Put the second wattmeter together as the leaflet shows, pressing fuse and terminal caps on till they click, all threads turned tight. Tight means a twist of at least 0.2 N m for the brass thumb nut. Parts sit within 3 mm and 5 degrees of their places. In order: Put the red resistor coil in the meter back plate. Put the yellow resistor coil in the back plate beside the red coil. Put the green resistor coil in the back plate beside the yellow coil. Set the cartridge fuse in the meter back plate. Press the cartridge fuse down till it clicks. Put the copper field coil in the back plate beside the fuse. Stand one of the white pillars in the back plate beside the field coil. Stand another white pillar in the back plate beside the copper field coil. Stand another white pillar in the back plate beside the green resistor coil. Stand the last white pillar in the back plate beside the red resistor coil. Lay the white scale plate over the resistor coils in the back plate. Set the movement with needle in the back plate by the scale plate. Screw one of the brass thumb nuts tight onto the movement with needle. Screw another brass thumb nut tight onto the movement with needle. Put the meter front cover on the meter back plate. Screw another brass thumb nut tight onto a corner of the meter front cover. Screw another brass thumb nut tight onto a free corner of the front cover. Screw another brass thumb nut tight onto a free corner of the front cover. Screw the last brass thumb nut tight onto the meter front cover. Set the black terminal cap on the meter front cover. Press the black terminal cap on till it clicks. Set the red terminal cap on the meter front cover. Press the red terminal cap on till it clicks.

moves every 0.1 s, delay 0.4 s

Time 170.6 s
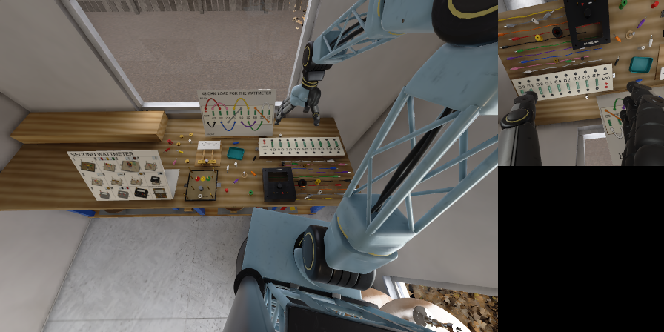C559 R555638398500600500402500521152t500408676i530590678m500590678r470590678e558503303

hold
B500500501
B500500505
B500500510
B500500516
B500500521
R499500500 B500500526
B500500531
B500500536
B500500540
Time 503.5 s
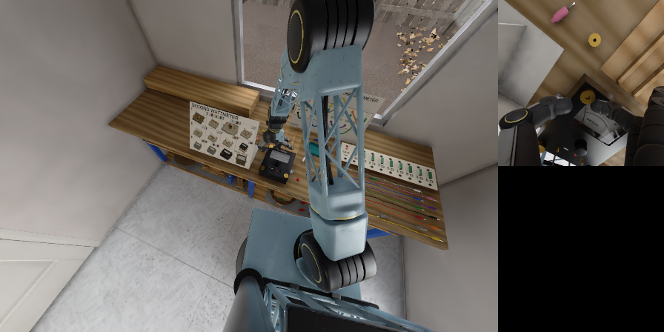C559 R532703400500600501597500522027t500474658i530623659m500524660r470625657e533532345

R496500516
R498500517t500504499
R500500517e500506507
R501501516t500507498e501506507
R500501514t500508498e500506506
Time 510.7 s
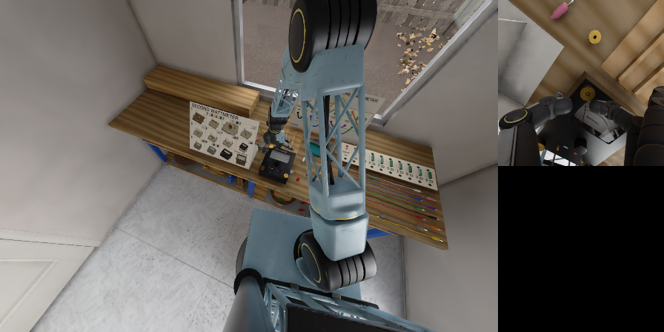C559 R534703400500600501597500522025t500474657i530623659m500522659r470624657e535532345

R498500517t500503500e497506505
R500500516t500505500e498506506
R500501515t500506499e498506506
R500501514t500507498e498506505
R500501508t500507498e499504503
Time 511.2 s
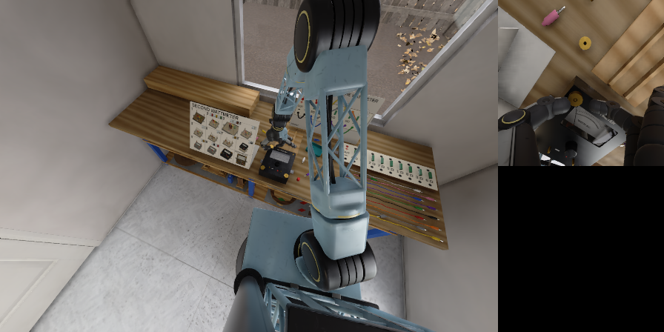C559 R535703406500600500597500523030t500470658i530623659m500524660r470624657e535534347

Re500502501
Rt500499500
hold
R498500500
R488500497
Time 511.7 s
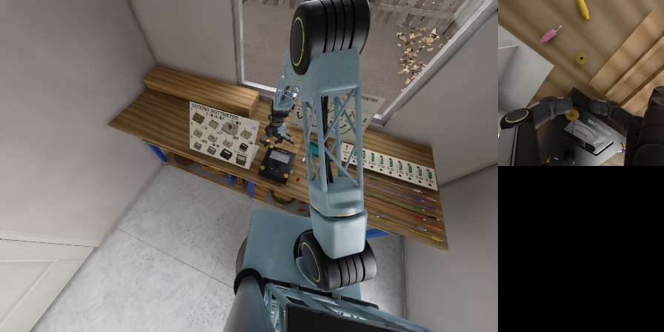C559 R535703412500600500597500522024t500476658i530623659m500524660r470624657e535537349

R480500494
R484500490
R495500488
R504499488
R505500486
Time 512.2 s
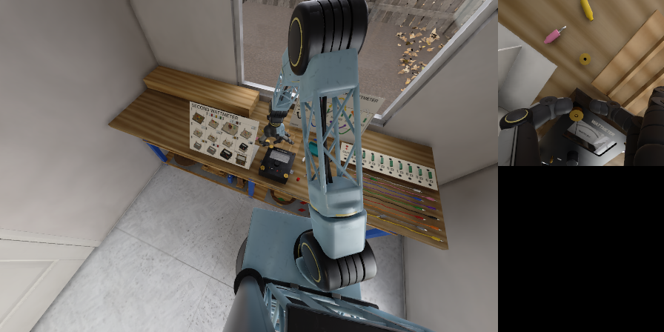C559 R530703410500600500597500522027t500474658i530623659m500524660r470624657e532536349

R503500485m500497499
R501500484
R501500485m500494498
R504500487m500493497
R513500495
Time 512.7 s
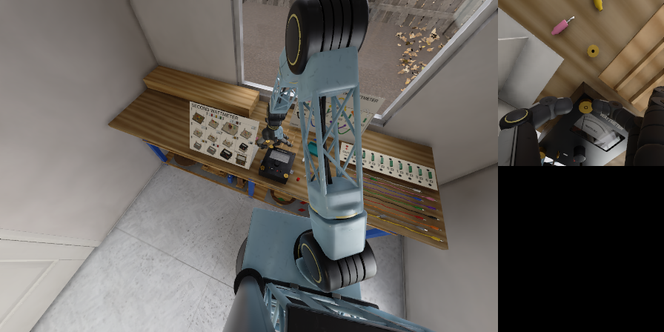C559 R531703405500600501597500523031t500474658i530623659m500528661r470624657e532534346

R521500503m500497499
R517500509m500501501
R506500512m500502501
R496500513m500502501
R495500517
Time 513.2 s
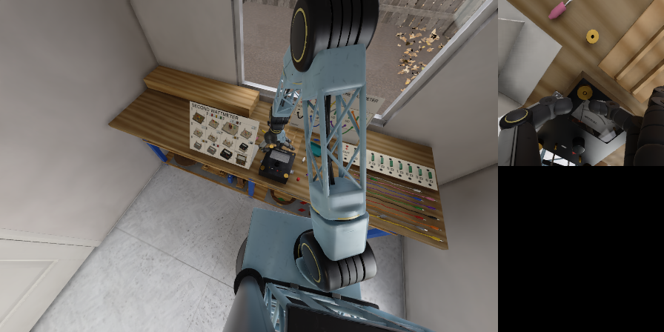C559 R536703401500600501597500522025t500474658i530623659m500522659r470624657e535532345

R498501518
R500500517
R500501517t500506498
R499502515
Rt500507498
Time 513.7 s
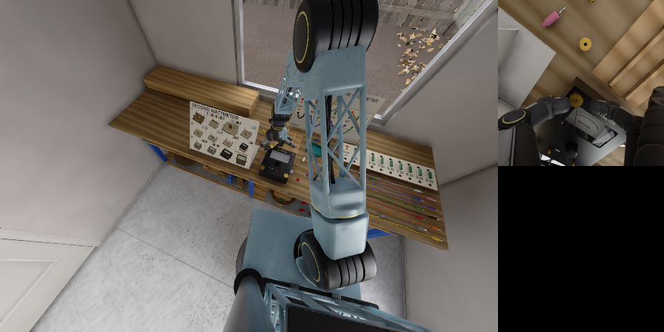C559 R535703406500600500597500523031t500470659i530623659m500524660r470624657e535534347

R500499503t500504499
Rt500500501
hold
R498500499t500497500m500501500
R490500497
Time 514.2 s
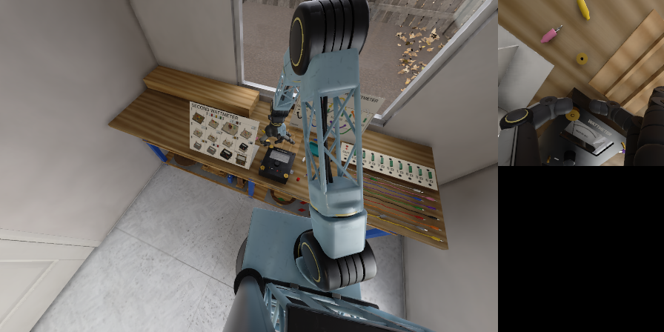C559 R535703412500600500597500522024t500476657i530623659m500524660r470624657e534537349

R484500494t500498500m500501500
R492500487
R506499482500498500500
R510499487500485500500
R504500495500470500500
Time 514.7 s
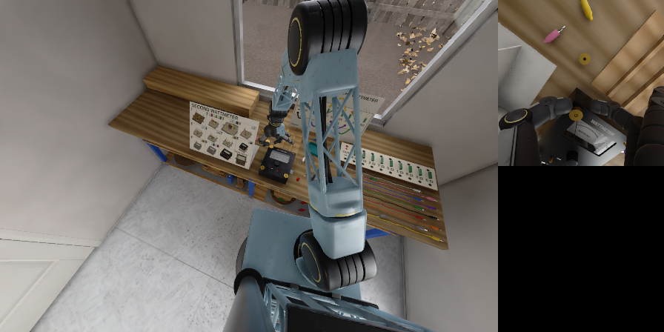C559 R532703411500600500597500522028t500473658i530623659m500524660r470624657e532536349

R500501500500462500500e522500504
R500501500500461500500
R501500500500462500500
R499500500500462500500t500503500i500502498m500498500
R499500500500462500500t500506500m500495500
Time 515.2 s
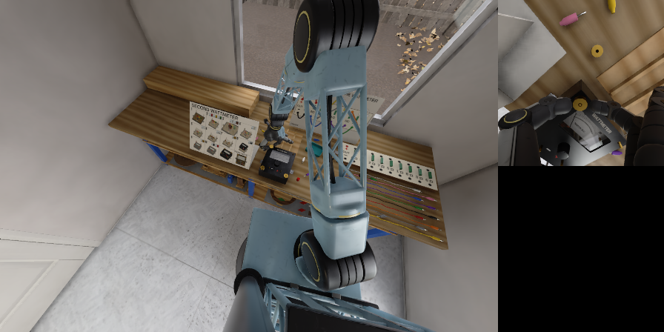C560 R533703406500600501584500555028t500473658i530623659m500525660r470624657e538534347

R500500500500464500500
R500500500499478500500t500499500i500502498m500495500
R500500500499492500500t500498500m500495500
R501500500500500500500t500499500m500499500
Rt500507497i500501499m500490495r500498501
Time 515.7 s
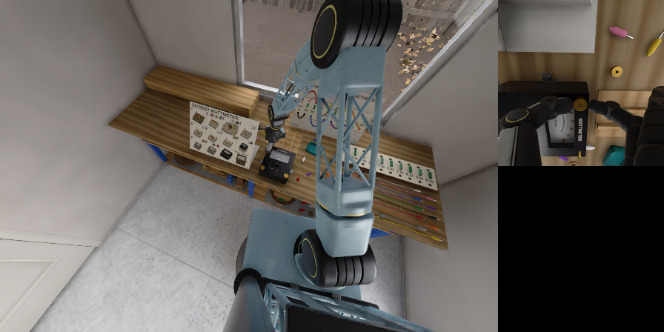C559 R533703406500600501529499596021t500477658i530623659m500521660r470624657e547534349

R500500500t500514493i500497502m500480488r500495504
Rt500519489i500494505m500472481r500493506
Rt500517490i500492506m500474482r500492506
Rt500519490i500494504m500472482r500492506
R500500500i500496503r500492506
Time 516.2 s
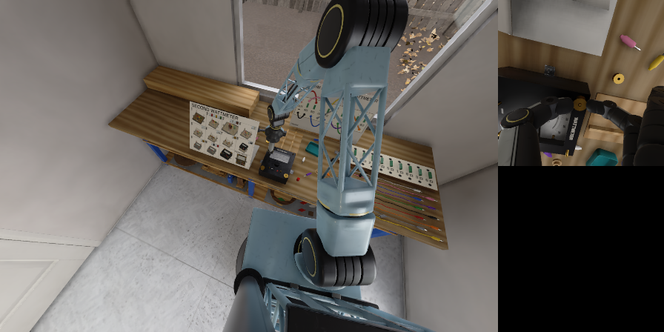C559 R533703406500600500523500597017t500477657i530620661m500517659r470622659e549535349

Ri500499501r500492505
R500501500500502500500r500492505
R500501500500511500500m500471481r500492505
R500501500500520500500r500492505
R500501500500525500500r500492505
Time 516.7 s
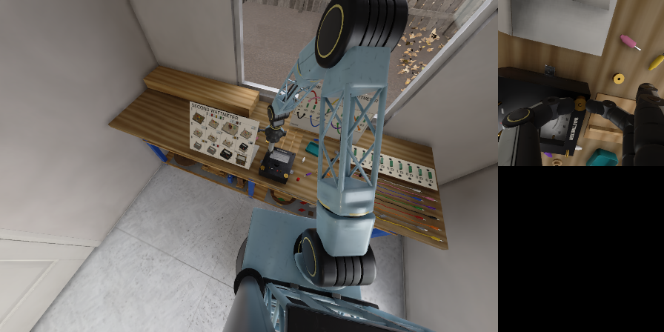C559 R533703406500600500523500597016t500478658i530608671m500517660r470611668e549535349

R500501500500527500500
R500501500500527500500
R500501500500527500500i500499500r500499500
R500501500500527500500
R500501500500526500500e490500499
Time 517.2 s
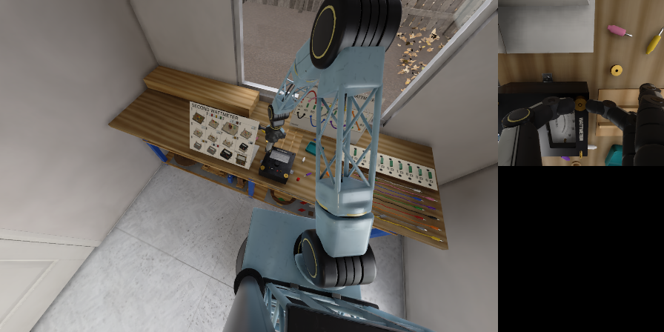C559 R533703406500600500553500585016t500478658i530608670m500518660r470599675e544534349

R500501500500520500500i500495503r500498500
R500501500500514500500i500493504
R500501500500511499500
R500500500500497500500
Ri500497501r500499501
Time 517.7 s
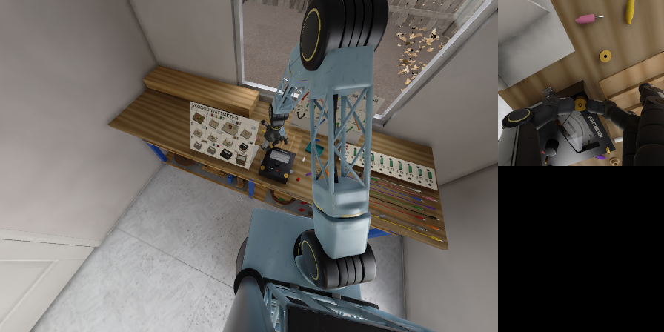C559 R533703406500600501583500556016t500478658i530606671m500518660r470597675e539534348

hold
hold
Ri500497501
Rt500510494i500498501m500482490
Rt500501499i500501500m500498499
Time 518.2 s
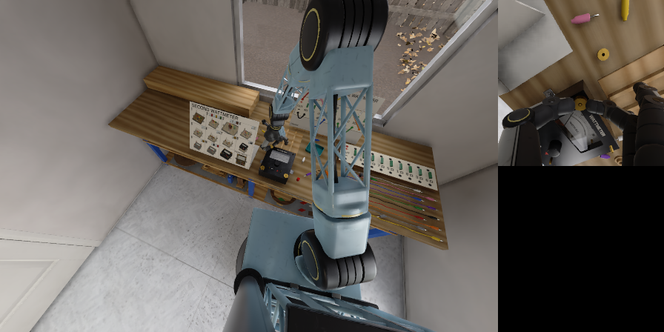C559 R533703406500600501583500556016t500478658i530598675m500518660r470595676e539534348

R500499500t500499500m500501500
hold
R500499500t500499500m500501500r500501500
R500498500t500498500
R500497500t500495500m500504500
R500495500t500493500i500512492m500507499r500514492
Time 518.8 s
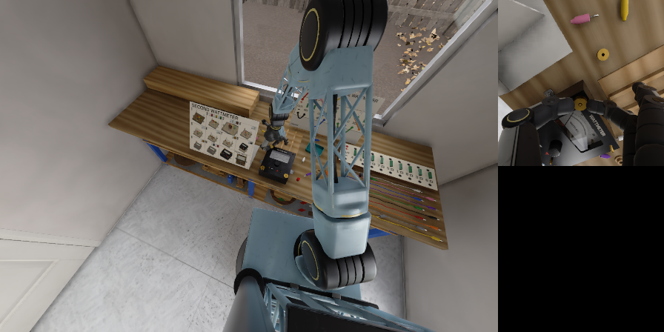C559 R533703406500600501583500556019t500477658i530599675m500519661r470594677e539534348

R500493500t500496500i500519488r500517491
R500488500i500520487r500516490
R501488500i500514490m500501500r500514490
R501493500i500508493r500511491
Ri500504496r500510492
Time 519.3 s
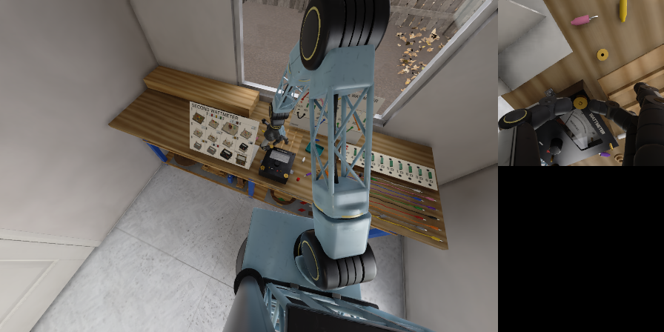C559 R533700406500600501583500555031t500472658i530612667m500526660r470609669e539533346

Ri500505496r500507494
Ri500503497
R502497499t500498500i500505496m500502500
R505491498i500502498
R508487501500498500500
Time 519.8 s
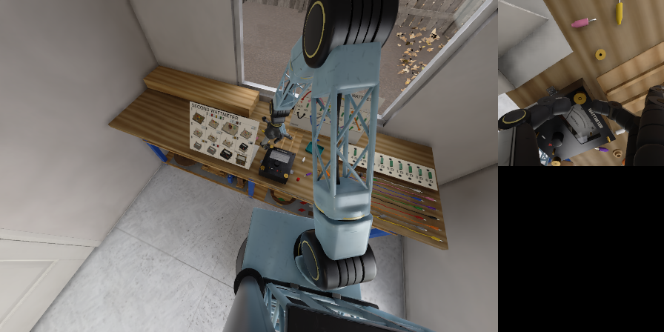C559 R533698406500600501583500555031t500472658i530622660m500526660r470623658e539531345

R507489511500495500500m500501500
R503498522500491499500
R497507529500486499500
R494512530500483499500
R494511527500482500500
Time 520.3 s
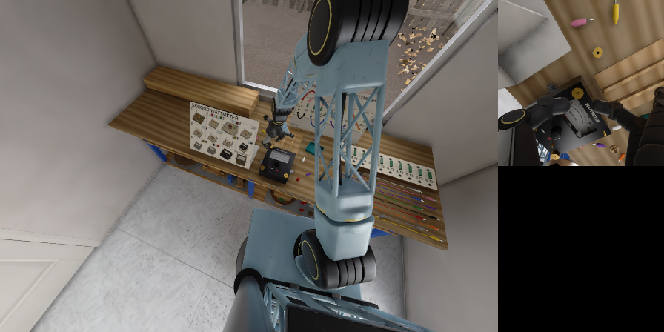C559 R536694407500600501581500558035t500470657i530624657m500528660r470625657e541529343

R493509522501482500500
R493508518501483500500
R494511516501483500500
R495519516501482500500
R495526514501484500500
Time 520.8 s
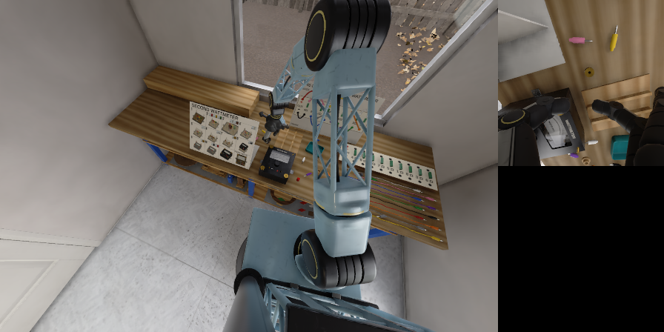C559 R533698421501600500561499579035t500470657i530624657m500528660r470625657e543537351

R495532509500489500500
R498531505500494500500
R500523502
R500513500
R500505499501500500500
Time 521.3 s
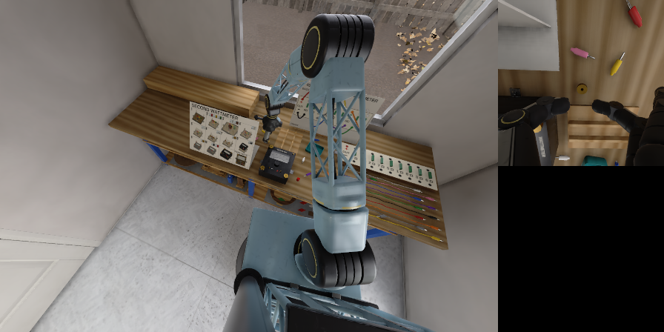C559 R531709429501600501537499593035t500470657i530624657m500528660r470625657e545548360

R500501500
hold
R500499500
hold
hold
